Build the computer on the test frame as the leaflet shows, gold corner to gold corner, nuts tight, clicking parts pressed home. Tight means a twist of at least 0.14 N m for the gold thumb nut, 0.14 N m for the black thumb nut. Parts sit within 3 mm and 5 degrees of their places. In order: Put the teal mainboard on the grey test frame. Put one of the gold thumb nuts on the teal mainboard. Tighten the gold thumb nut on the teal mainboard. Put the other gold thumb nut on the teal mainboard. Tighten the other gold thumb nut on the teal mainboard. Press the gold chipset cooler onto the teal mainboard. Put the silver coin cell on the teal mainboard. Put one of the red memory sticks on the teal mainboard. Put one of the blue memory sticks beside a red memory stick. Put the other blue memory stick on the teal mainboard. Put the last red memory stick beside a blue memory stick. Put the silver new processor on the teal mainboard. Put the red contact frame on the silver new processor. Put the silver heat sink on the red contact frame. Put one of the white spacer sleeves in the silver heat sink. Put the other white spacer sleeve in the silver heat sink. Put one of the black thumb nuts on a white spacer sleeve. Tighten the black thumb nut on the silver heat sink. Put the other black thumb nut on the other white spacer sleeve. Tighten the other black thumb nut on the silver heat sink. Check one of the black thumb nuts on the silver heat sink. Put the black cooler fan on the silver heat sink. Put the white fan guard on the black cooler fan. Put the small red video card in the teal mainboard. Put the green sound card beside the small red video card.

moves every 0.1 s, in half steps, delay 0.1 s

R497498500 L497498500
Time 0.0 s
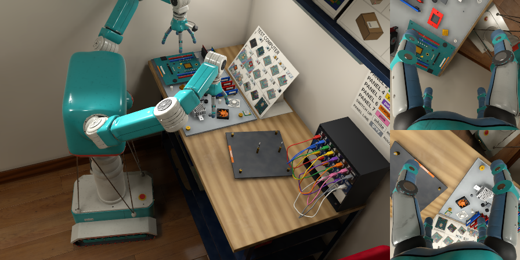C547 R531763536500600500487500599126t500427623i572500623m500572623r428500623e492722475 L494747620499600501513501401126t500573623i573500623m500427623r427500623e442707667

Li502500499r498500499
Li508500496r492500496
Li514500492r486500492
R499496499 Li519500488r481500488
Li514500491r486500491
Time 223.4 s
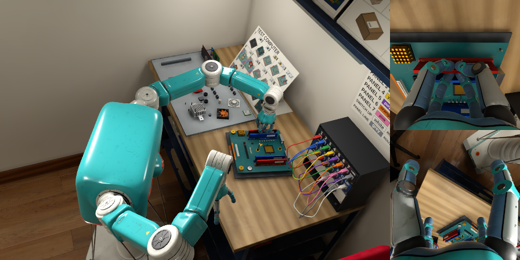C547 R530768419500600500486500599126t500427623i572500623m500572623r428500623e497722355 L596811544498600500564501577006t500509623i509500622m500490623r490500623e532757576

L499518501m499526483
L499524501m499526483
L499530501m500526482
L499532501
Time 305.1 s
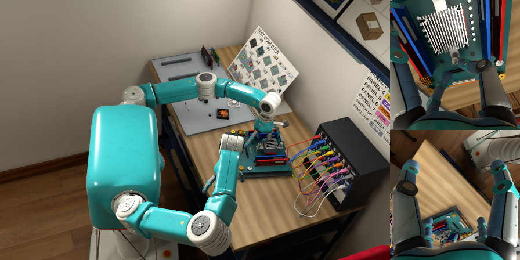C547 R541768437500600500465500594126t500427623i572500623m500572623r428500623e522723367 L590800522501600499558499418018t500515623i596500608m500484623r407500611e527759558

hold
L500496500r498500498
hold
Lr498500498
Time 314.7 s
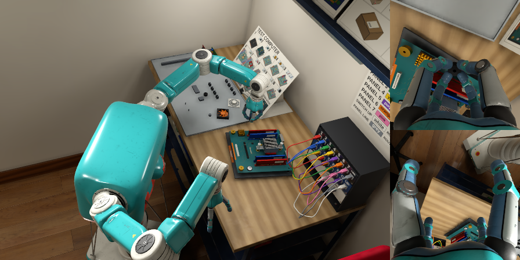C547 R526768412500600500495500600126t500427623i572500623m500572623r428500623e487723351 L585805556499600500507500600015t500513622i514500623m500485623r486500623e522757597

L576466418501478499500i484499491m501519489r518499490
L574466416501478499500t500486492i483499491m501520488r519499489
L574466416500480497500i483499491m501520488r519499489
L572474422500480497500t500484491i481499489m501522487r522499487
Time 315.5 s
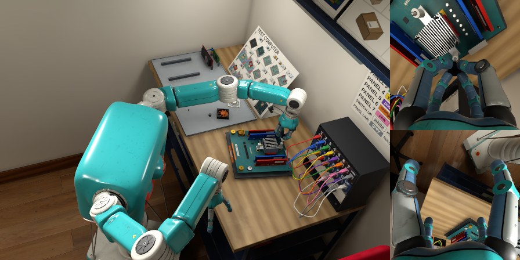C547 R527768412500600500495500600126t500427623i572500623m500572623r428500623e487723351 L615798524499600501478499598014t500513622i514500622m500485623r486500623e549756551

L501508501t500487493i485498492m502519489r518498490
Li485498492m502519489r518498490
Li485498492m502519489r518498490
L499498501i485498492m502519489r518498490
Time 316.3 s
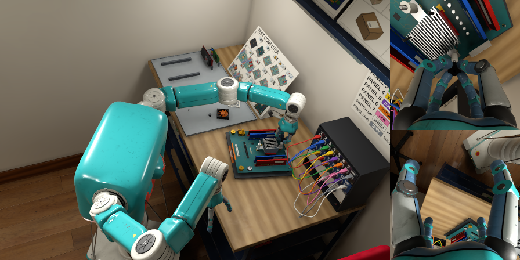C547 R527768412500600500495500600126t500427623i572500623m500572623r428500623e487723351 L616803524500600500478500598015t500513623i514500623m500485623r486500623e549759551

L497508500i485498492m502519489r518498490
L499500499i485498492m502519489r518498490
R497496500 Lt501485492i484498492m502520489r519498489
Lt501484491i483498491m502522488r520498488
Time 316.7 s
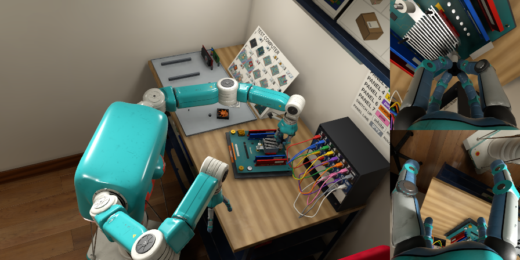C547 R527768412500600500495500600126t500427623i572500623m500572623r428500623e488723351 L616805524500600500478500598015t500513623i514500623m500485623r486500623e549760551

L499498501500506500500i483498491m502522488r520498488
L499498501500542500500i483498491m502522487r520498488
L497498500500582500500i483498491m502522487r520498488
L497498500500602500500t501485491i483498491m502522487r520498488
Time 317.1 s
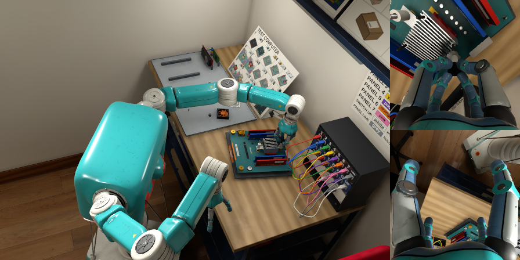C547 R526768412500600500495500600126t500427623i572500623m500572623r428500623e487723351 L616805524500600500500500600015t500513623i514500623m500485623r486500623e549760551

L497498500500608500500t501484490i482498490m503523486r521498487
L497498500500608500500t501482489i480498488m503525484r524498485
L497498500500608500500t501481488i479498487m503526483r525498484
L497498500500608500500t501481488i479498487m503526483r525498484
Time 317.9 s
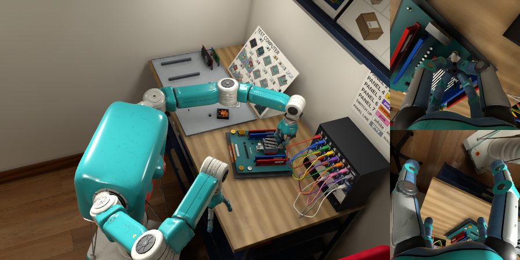C547 R527768412500600500495500600126t500427623i572500623m500572623r428500623e487723351 L616805524500600501600500493014t500513623i514500622m500485623r486500623e549760551

L497498503500608500500t501481488i479497488m503526484r525498484
L497498503500608500500t501481488i479497488m503526483r524498484
L497498503499608501500t501484491i483498491m502521488r520498488
L497498503499608501500t500494497i493499497m501509496r508499496
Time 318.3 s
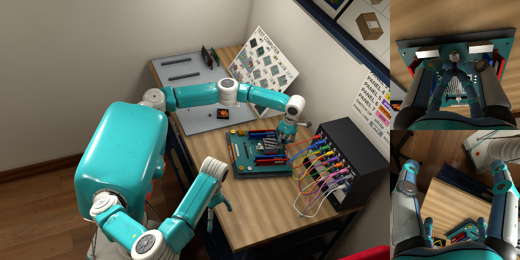C547 R527768412500600500495500600126t500427623i572500623m500572623r428500623e487723351 L616805524500600500563500422014t500513623i514500623m500485623r486500623e549760551

L497498503499604499500t500501500i501500500m500499500r499500500
L497498503499568499500t500502500i502500500m500498500r498500500
L497500503500524500500t500503500i503500500m500497500r497500500
L499498501i503500500m500497500r497500500
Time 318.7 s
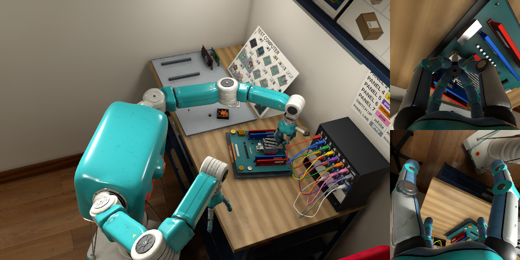C547 R526768412500600500495500600126t500427623i572500623m500572623r428500623e487723351 L616805524500600500507500400019t500516623i517500623m500484623r484500623e549760552

Lt500502500
L499496499500494500500t500501500i501500500
L499496499500456500500
L497496500500412500500t500501500r499500500
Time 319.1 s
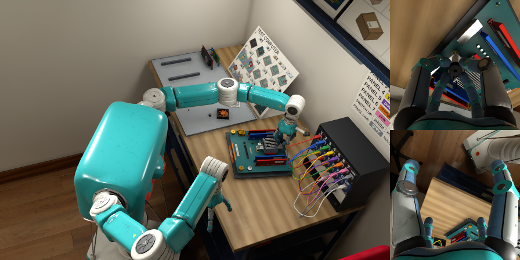C547 R527768412500600500495500600126t500427623i572500623m500572623r428500623e487723351 L616805524499600500513500401024t500518623i519500623m500481623r482500623e549760551

L499496501500390500500i501500500
L499498501500386500500t500501500m500499500
L499498499501386501500
L497498497501386501500
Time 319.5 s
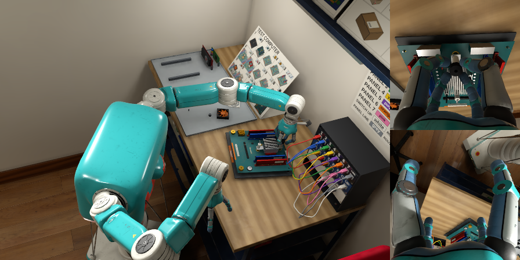C547 R527768412500600500495500600126t500427623i572500623m500572623r428500623e487723351 L616805525500600500581500442023t500519623i519500623m500483622r480500623e549760552

L494502489500386500500
L497502494501384499500
L499496504500384500500
L499496501500384500500
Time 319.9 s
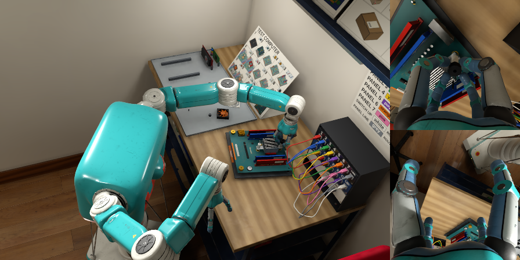C547 R527768412500600500495500600126t500427623i572500623m500572623r428500623e488723351 L616805524499600500597500525025t500519623i520500623m500481623r480500623e549760551

L499496499501386499500
L499496499501386501500
L499496501500384500500
L494500492500386500500
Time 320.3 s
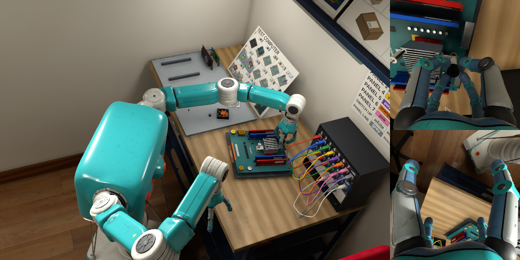C547 R527768413500600500495500600126t500427623i572500623m500572623r428500623e487723351 L616805526499600501543499590029t500519623i517500622m500477624r480500623e549760551

L493504484500386500500i506500502m500505499
L499498501500384500500t500496500i498500501m500505500r504500500
L499496504500384500500t500495500i496500500m500506500r506500500
L499494501500390500500t500495500i495500500m500506500
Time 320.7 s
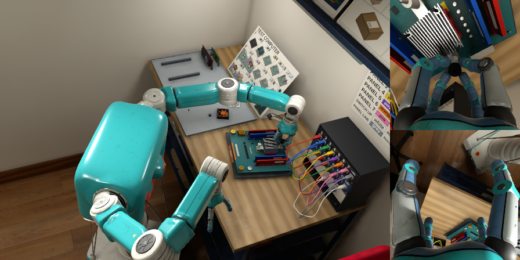C547 R527768412500600500495500600126t500427623i572500623m500572623r428500623e488723351 L616805524499600500459499591023t500517623i518500623m500481624r482500624e549760551

L499496499500430500500t500495500i495500500m500502500r506500500
L499496501500472500500t500496498i496500498m500506497r506500497
Lt500490494i486500492m500516491r515500491
Lt500487492i481500488m500521488r519500488
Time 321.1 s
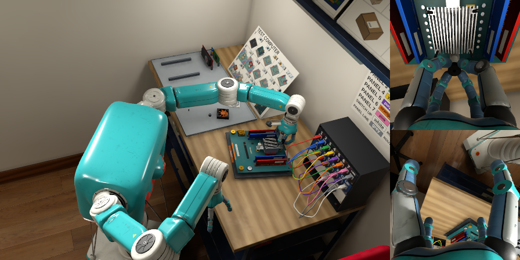C547 R527768412500600500495500600126t500427623i572500623m500572623r428500623e487723351 L616805524499600500424499565017t500515624i516500624m500484624r485500624e549760551

L497496500500506500500m500519490r518500490
L497494500500544500500i482500490
L497494500500590500500
L497494500499610499500
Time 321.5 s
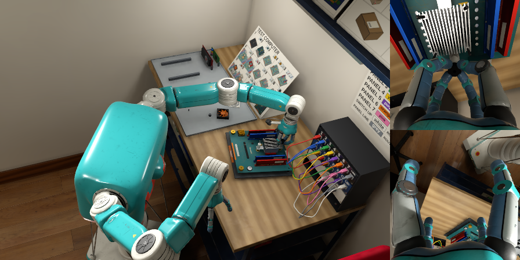C547 R527768412500600500495500600126t500427623i572500623m500572623r428500623e488723351 L616805524499600500442499581015t500514623i515500622m500485623r486500623e549760551

L497494500499614499500
L497496500500614500500i482500490m500519489r519500489
L497496500500614500500t500486492i479500488m500522487r521500487
R497498500 L497494500500614500500t500484491i477500486m500524485r523500485
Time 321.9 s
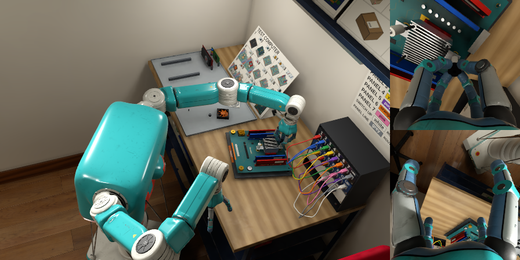C547 R527768412500600500495500600126t500427623i572500623m500572623r428500623e487723351 L616805524499600500524500597015t500514623i515500622m500485623r486500623e549760551

L497494500500616500500t500483490i476500485m500525484r524500484
L497494500499614499500
L497494500499614499500
L496494501500614500500
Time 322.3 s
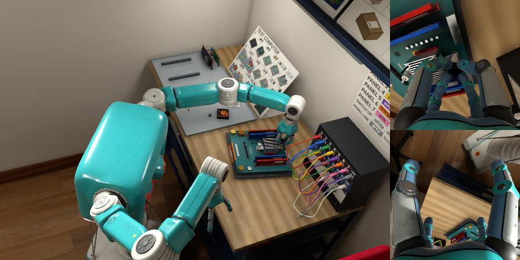C547 R527768412500600500495500600126t500427623i572500623m500572623r428500623e487723351 L616805524500600500590500544015t500514623i514500622m500485623r486500623e549760551

L496494501500614500500
L496494501500614500500
L497494503499616499500
L497494503499614499500
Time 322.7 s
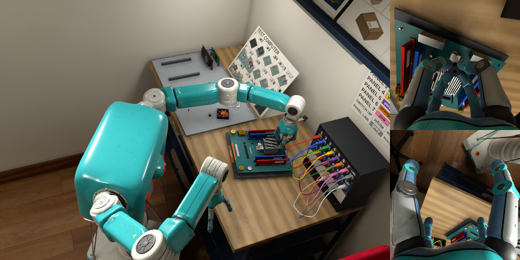C547 R527768412500600500495500600126t500427623i572500623m500572623r428500623e487723351 L616805524500600500591501459015t500514623i514500622m500485623r486500623e549760551

L497494503500614500500t500486492i481500488m500520488r520500488
L497494503500614500500t500495497i492500496m500508496r508500496
L497494503499608499500t500501500i501500500m500499500r499500500
L499496501499572499500t500502500i502500500m500498500r498500500
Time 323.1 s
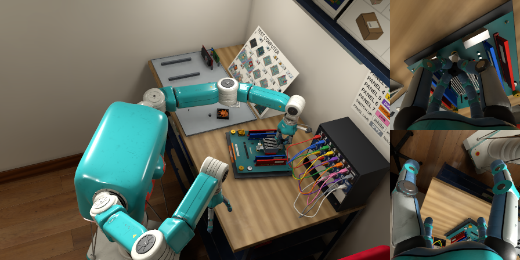C547 R527768412500600500495500600126t500427623i572500623m500572623r428500623e487723351 L616805524499600500528500404016t500515623i515500623m500485623r485500623e549760551

L499496501t500502500i502500500m500497500r497500500
L499496501500504500500t500502500i502500500
Lm500498500
L497496500500494500500
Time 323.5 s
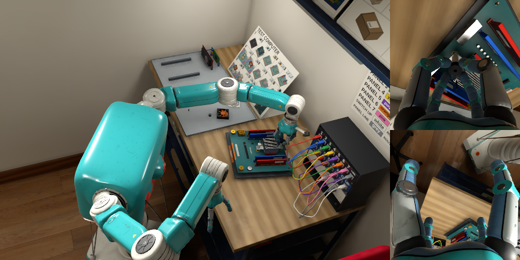C547 R527768412500600500495500600126t500427623i572500623m500572623r428500623e487723351 L616805524500600500507500400022t500518623i518500623m500482623r482500623e549760552

L497496500500456500500
L499498501501412501500t500501500r499500500
L500498500501392501500i501500500r498500500
L499496499501386499500t500501500
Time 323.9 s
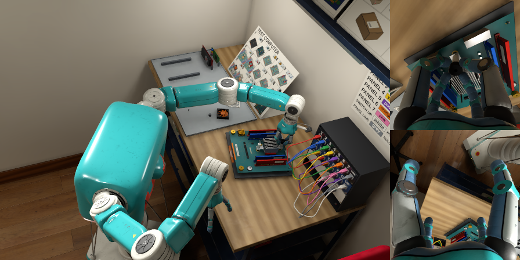C547 R527768412500600500495500600126t500427623i572500623m500572623r428500623e488723351 L616805524499600500549500413024t500519623i519500623m500481623r482500623e549760551

L497496500501384499500t500501500m500499500
L496498499500386500500
L493502490499386501500
L499500499500386500500
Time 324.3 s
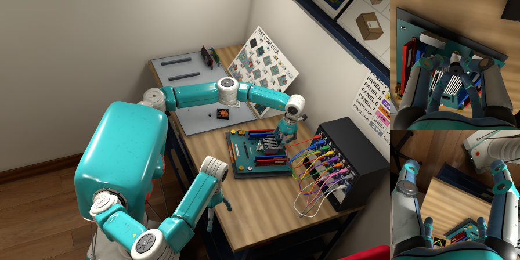C547 R526768412500600500495500600126t500427623i572500623m500572623r428500623e488723351 L615805524500600500598501482024t500520623i519500623m500482623r479500623e549759551

L500498503500386500500
L497496500501384501500
L499496499501386501500
L499496501500386500500
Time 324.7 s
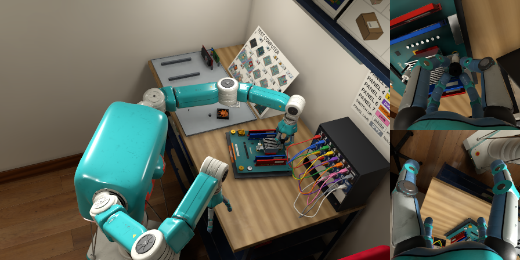C547 R527768412500600500495500600126t500427623i572500623m500572623r428500623e488723351 L616805524499600500577501564026t500520623i519500623m500480623r480500623e549760551

L497496500501386499500
L494500492500386500500i502500501
L496504487500386500500i505500502m500504499
L500498500500382500500t500496500i498500501m500505500r504500500
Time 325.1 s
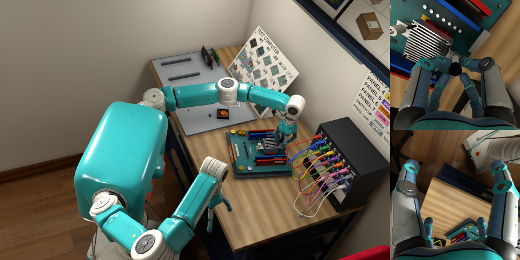C547 R526768412500600500495500600126t500427623i572500623m500572623r428500623e488723351 L615805524499600500502500600027t500520623i519500623m500479623r480500623e549759551

L497496503500384500500t500495500i496500500m500506500r505500500
L497494500500392500500t500495500i495500500m500506500r505500500
L500496500500428500500t500495500i495500500m500506500r505500500
Lt500497499i497500499m500505498r504500498
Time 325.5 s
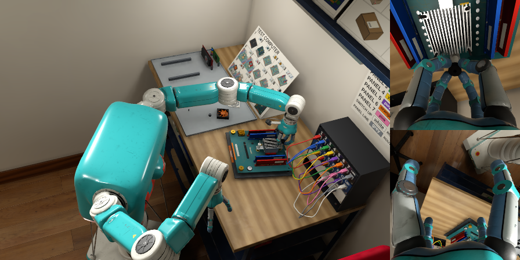C547 R526768412500600500495500600126t500427623i572500623m500572623r428500623e487723351 L615805524499600500428499570019t500516624i516500624m500483624r483500624e549759551

L499498501500496500500t500490495i486500493m500515492r513500493
Lt500486492i480500488m500520488r518500489
L497496500500506500500r518500490
L497496500500544500500t500487492
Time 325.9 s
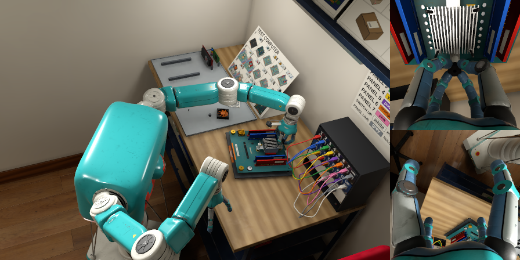C547 R527768412500600500495500600126t500427623i572500623m500572623r428500623e487723351 L616805524499600500425499566015t500514623i515500623m500485623r486500622e549759551

L499496501500588500500i481500489m500520488
L499496501499610499500t500487492i480500488r518500490
L497494500499614499500m500521488
L497494500500614500500t500486492m500521487r519500489
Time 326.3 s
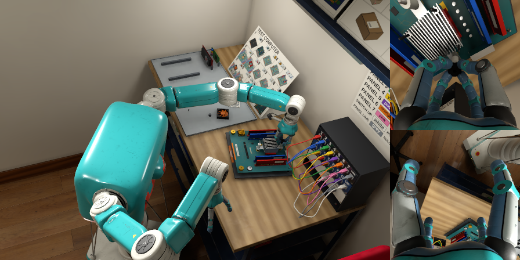C547 R527768412500600500495500600126t500427623i572500623m500572623r428500623e488723351 L616805524499600500481500598015t500514623i515500623m500485623r486500622e549759551

L497494500500614500500i479500487
L497494500499614499500t500484491i477500485m501524485r522500487
L499496501499616499500
L497494500499614499500t500483490i476500485m501524484r522500486
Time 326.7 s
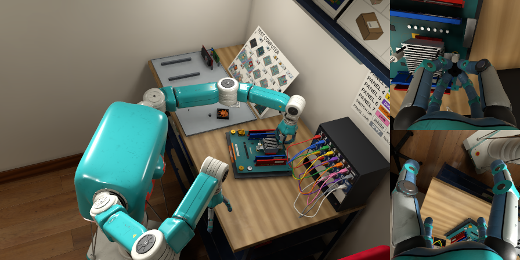C547 R527768412500600500495500600126t500427623i572500623m500572623r428500623e487723351 L616805524499600500563500578015t500514623i514500622m500485623r486500622e549759551

L497494500500614500500m501525484r523500486
L499494501500616500500m501525484
L497494500499614499500m501525484
L497494500499614499500
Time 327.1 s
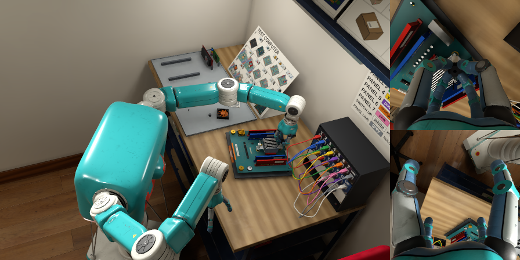C547 R527768412500600500495500600126t500427623i572500623m500572623r428500623e487723351 L616805524499600501600501501015t500514623i514500622m500486623r486500622e549760551

L499494501499614499500
L499494501499614499500
L499494501499614499500t500486492i480500488m501521487r519500489
L499494501500614500500t500495497i492500496m500508496r508500496
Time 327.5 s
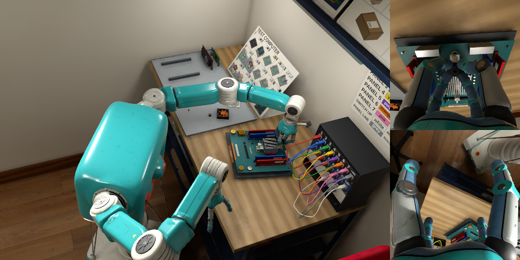C547 R527768412500600500495500600126t500427623i572500623m500572623r428500623e487723351 L616805524500600500565500424015t500514623i514500622m500486623r486500622e549760551

L499494501500610500500t500501500i501500500m500499500r499500500
L499496501500572500500t500502500i502500500m500498500r498500500
L499496501499526499500t500503500i503500500m500497500r498500500
Lr498500500
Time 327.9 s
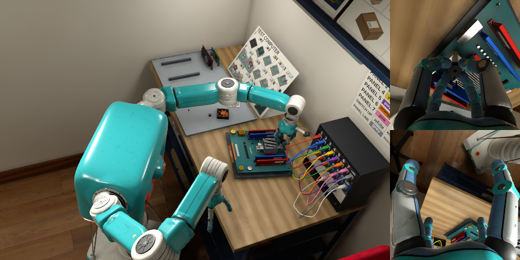C547 R527768412500600500495500600126t500427623i572500623m500572623r428500623e487723351 L616805524499600500507500400020t500517623i517500623m500483623r483500623e549760551

L497498500500500500500
L497498500
Li501500500m500499500
L497496500500478500500t500501500i501500500m500499500r499500500
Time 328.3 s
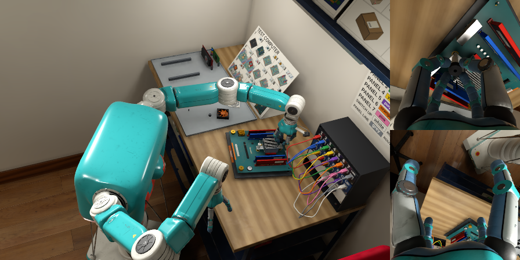C547 R527768412500600500495500600126t500427623i572500623m500572623r428500623e487723351 L616805524500600500507500400023t500518623i518500623m500482623r481500623e549760551

L497496500500432500500i501500500
L499498501500398500500
L500498500501388501500t500501500
L497496500501386501500i501500500
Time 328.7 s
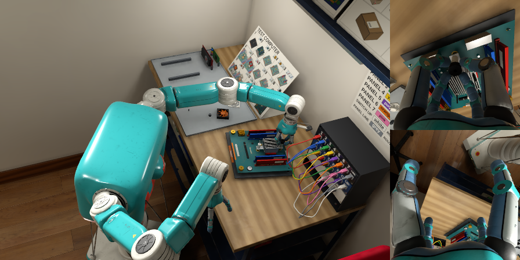C547 R527768412500600500495500600126t500427623i572500623m500572623r428500623e488723351 L616805524500600500558500419025t500519623i519500623m500481623r481500623e549760552

L499496499501386499500
L494498494500386500500m500498500
L493500490500384500500m500495501
L500498500500384500500m500498500
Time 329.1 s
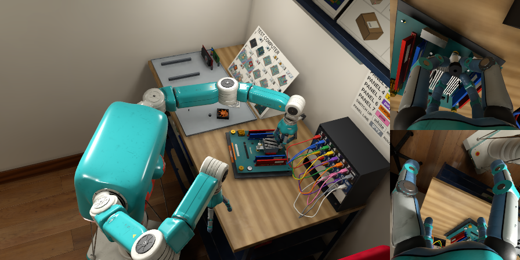C547 R526768412500600500495500600126t500427623i572500623m500572623r428500623e488723351 L615805524499600500600501492025t500520623i520500623m500481623r480500623e549759551

L500498503500386500500
L497494500501386501500
L497494500501386501500
L500498500501384499500
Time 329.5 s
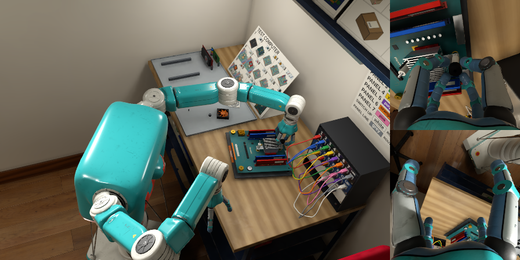C547 R526768412500600500495500600126t500427623i572500623m500572623r428500623e487723351 L616805524499600500570501572026t500520623i520500623m500480623r480500623e549759551

L497500497500386500500
L493500484499386501500m500504499
L497500494503384500500m500504499e500510500
L499498501501384499500t500496500i497500501m500505500r505500500
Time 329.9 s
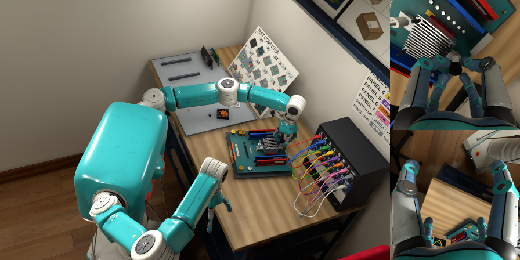C547 R527768412500600500495500600126t500427623i572500623m500572623r428500623e488723351 L616805524499600500490500600027t500520623i519500623m500479623r480500623e549759550

L499498501500384500500m500505500
L499494501500406500500t500496500i495500500m500505500r505500500
L497496500500452500500t500496500i494500500m500505500r506500500
Lt500498499i496500498m500504498r504500498
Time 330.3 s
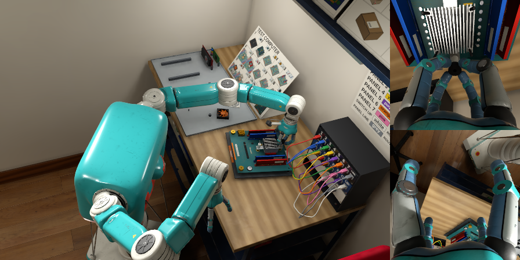C547 R527768412500600500495500600126t500427623i572500623m500572623r428500623e487723351 L616805524499600500426499567020t500517623i517500624m500483624r484500624e549760551

Lt500492496i486500493m500513493r514500493
Lt500485491i478500486m500522486r523500485
L499496501500522500500t500483490i475500484m500525484r526500483
L499496501500568500500
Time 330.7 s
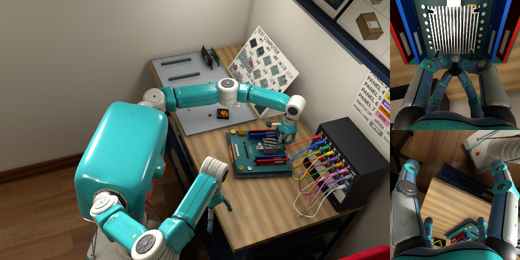C547 R527768412500600500495500600126t500427623i572500623m500572623r428500623e487723351 L616805524499600500426499567015t500514622i515500623m500485622r486500623e549760551

L497496500500602500500t500485491r524500484
L497494500499612499500
L499494501499614499500
L499496501500616500500
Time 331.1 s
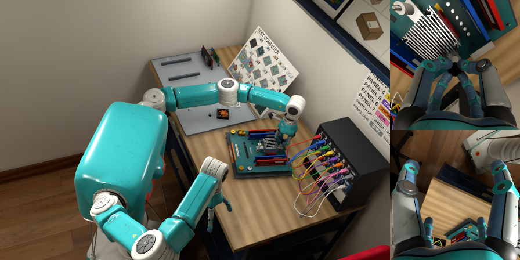C547 R527768412500600500495500600126t500427623i572500623m500572623r428500623e487723351 L616806524499600500491500600015t500514622i514500623m500486622r486500623e549760551

L497496500500616500500
L497494500499614499500
L499494501499614499500
L499496501500614500500
